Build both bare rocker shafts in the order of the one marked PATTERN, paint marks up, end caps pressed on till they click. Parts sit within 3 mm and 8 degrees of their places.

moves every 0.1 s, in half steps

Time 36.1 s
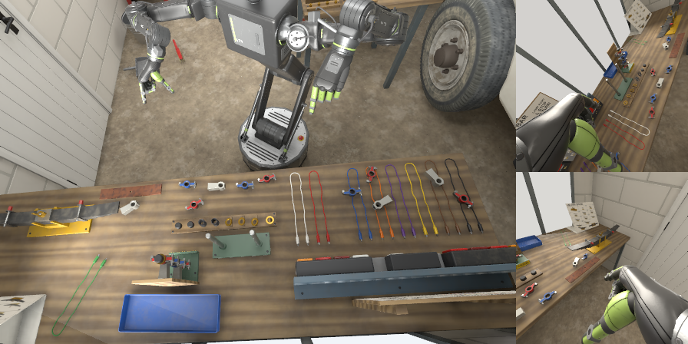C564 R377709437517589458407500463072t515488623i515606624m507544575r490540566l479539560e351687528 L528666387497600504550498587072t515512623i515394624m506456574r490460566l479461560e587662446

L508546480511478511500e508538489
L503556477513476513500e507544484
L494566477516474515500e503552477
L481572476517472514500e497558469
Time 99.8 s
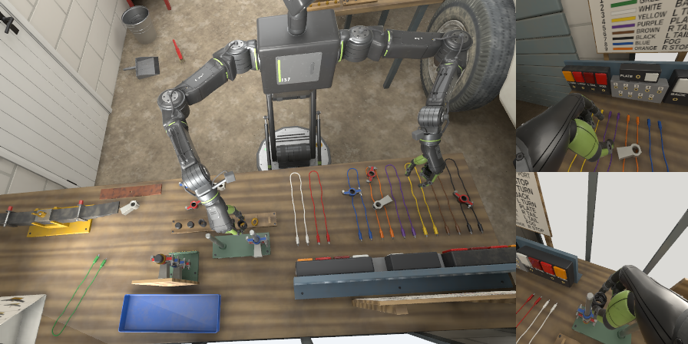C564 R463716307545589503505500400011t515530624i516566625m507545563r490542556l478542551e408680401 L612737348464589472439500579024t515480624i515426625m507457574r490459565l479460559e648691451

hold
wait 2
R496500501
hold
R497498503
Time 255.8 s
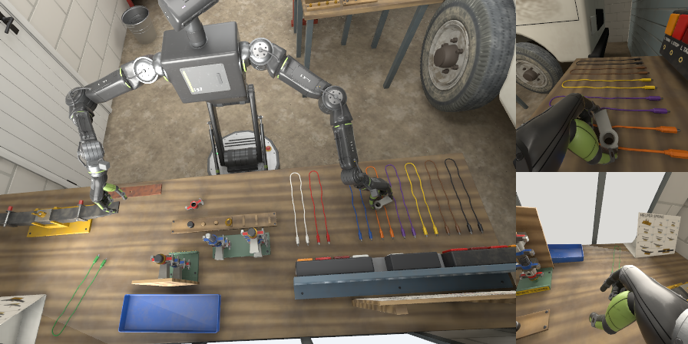C564 R339738335538589476447500416028t515517624i515576625m506544574r490540566l479539560e297706435 L596784343523586454410500456048t515495625i515407627m506456564r490459558l479460552e546714422

L491440492499514501500t502479499m500499499r499499499l500499499
L479420487499524501500
L464406482499530499500
L452404478499534499500m500499499r500499499l500499500
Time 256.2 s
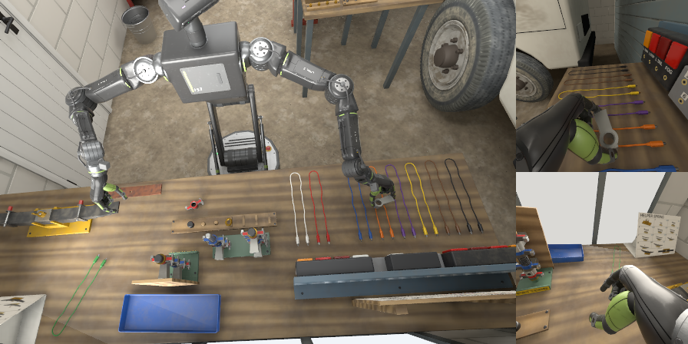C564 R339738335538589476447500416028t515517624i515576625m506544574r490540566l479539560e297706435 L592769339515586451404500471049t515495625i515407627m506456563r490459557l478459551e552707429

L440408475500534500500
L435414475500534500500e513468518
L426420472500534500500e509470511
L422426474500534500500
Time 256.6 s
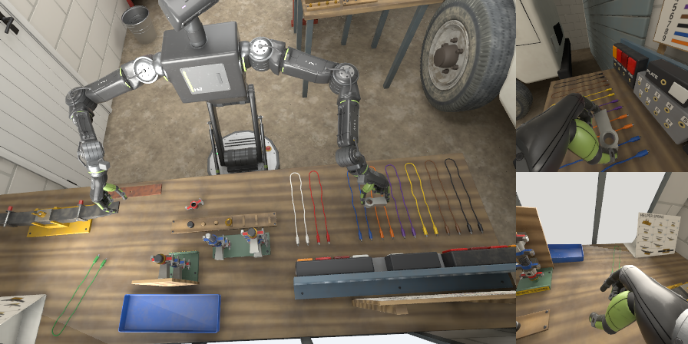C564 R339738335538589476446500416028t515517624i515576625m506544574r490540566l479539560e297706435 L577750333502586449400500496049t515495625i515407627m506455562r490458556l478458551e555700434

L416432474500534500500
L415434472499534501500
L412440472499532501500
L408444474500532500500
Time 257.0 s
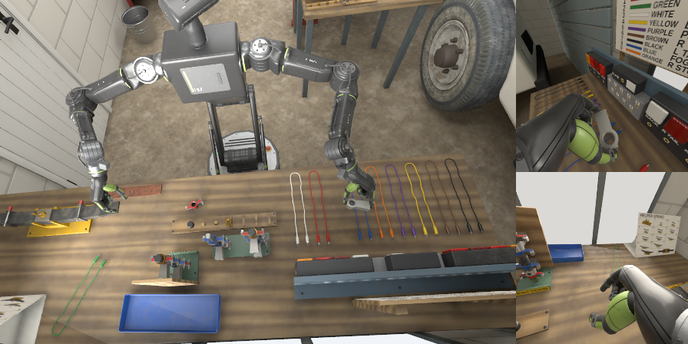C564 R339738335538589476447500416028t515517624i515576625m506544574r490540566l479539560e297706435 L558736327489586450402500522049t515495625i515407627m506455562r490458556l478458551e555697433

L405450474500532500500e491486477
L405454474500532500500e488484472
L401456473500534500500
L399460474500534500500
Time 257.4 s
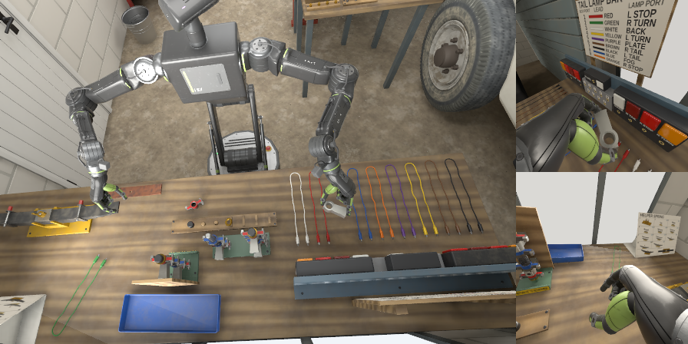C564 R339738335538589476446500416028t515517624i515576625m506544574r490540566l479539560e297706435 L536726321477586454411500545049t515495625i515407627m506455562r490458556l478458551e553694426

L399464474499532501500
L399468474499532501500
L397470474500534500500e473490456
L397474474500532500500e470490456
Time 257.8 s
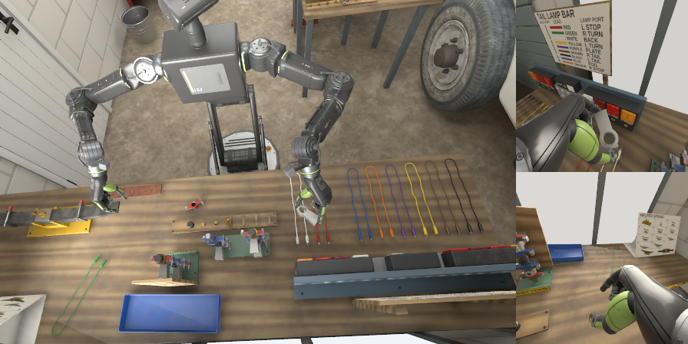C564 R339738335538589476446500416028t515517624i515576625m506544574r490540566l479539560e297706435 L513720315466586462425500566049t515495625i515407627m506455562r490458556l478458551e547693417

L397478474499532501500e466490452
L395482475499534501500
L397484477500534500500
L394490474500534500500
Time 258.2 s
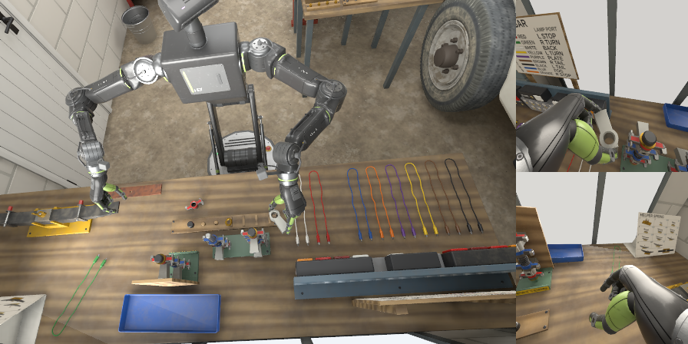C564 R339738335538589476446500416028t515517624i515576625m506544574r490540566l479539560e297706435 L490716309457586472444500583049t515495625i515407627m506455562r490458556l478458551e539691407

L394492474499534501500
L395496475499534501500e446496452
L394500477499534501500
L395504478497534500500
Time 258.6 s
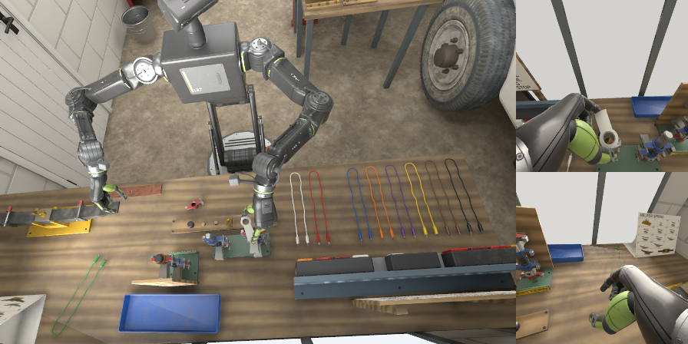C564 R339738335538589476446500416028t515517624i515576625m506544574r490540566l479539560e297706435 L465716304451586484468499595049t515495625i515407627m506455562r490458556l478458551e526691396

L399508480499534499500
L409510481500530500500
L428508485499524501500
L450506491499518501500
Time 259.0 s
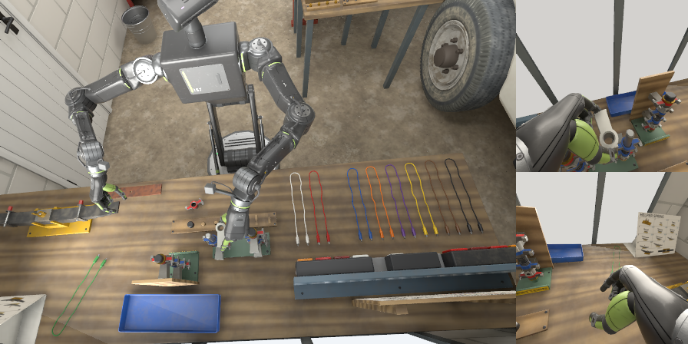C564 R339738335538589476446500416028t515517624i515576625m506544574r490540566l479539560e297706436 L445719300449586496491499600049t515495625i515407627m506455562r490458556l478458551e511693388

L475502497
hold
hold
hold
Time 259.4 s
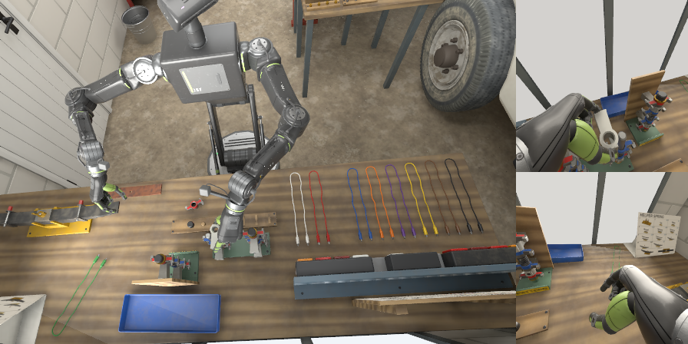C564 R339738335538589476447500416028t515517624i515576625m506544574r490540566l479539560e297706436 L441719299448586498495500600049t515495625i515407627m506455562r490458556l478458551e508694387

hold
hold
hold
L504496504
hold
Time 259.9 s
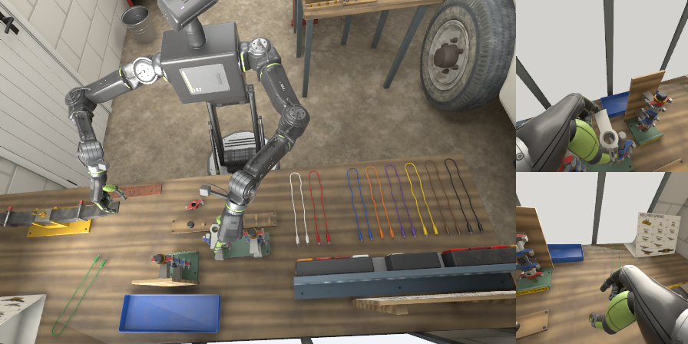C564 R339738335538589476446500416028t515517624i515576625m506544574r490540566l479539560e297706436 L441719299448586497494500600049t515495625i515407627m506455562r490458556l478458551e508694387

hold
hold
L477502495
L456506488500502500500
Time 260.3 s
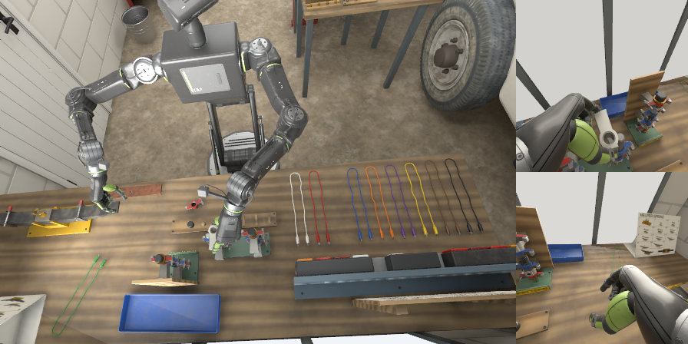C564 R339738335538589476447500416028t515517624i515576625m506544574r490540566l479539560e297706436 L438720298448586498495500600049t515495625i515407627m506455562r490458556l478458551e507694387

L456508488
L473508493e472498495
L487508499e483496494
L501506501
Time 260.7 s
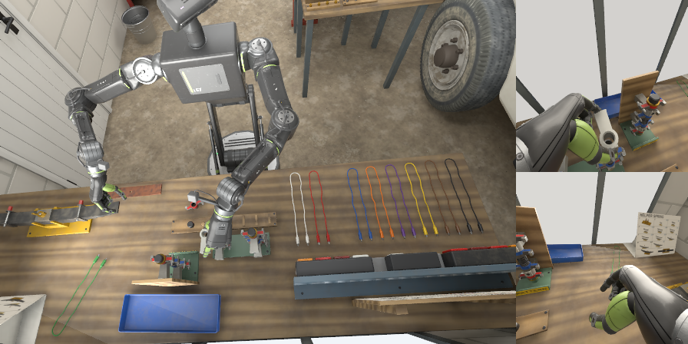C564 R339739335538589476446500416028t515517624i515576625m506544574r490540566l479539560e297706436 L432723296449586498496499600049t515495625i515407627m506455562r490458556l478458551e500693385

L506508503
L503506503
L500514503
L501522504
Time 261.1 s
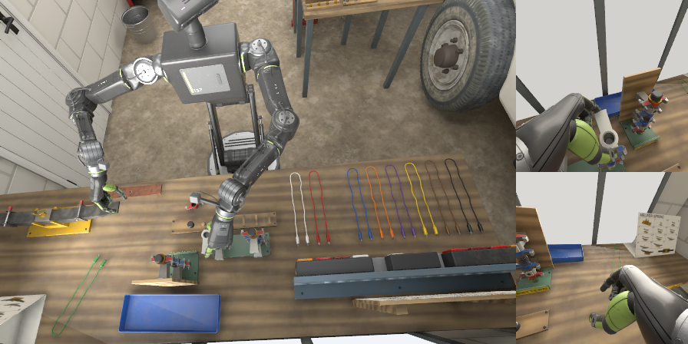C564 R339738335538589476447500416028t515517624i515576625m506544574r490540566l479539560e297706435 L432726296448586498495500600049t515495625i515407627m506455562r490458556l478458551e500695385

L501546504t500479499i501512501r500499499
L503568503
L503560503
L503538503t501484500i500509502
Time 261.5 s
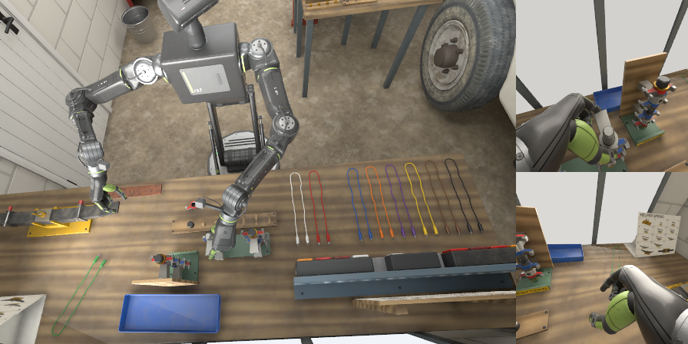C564 R339738335538589476446500416028t515517624i515576625m506544574r490540566l479539560e297706435 L432738296448586498495499600050t514495625i515406627m506455562r490457556l478458551e500702385

L501518504t501494500i500503500
L501506504t501501500i500498500
hold
L501502504
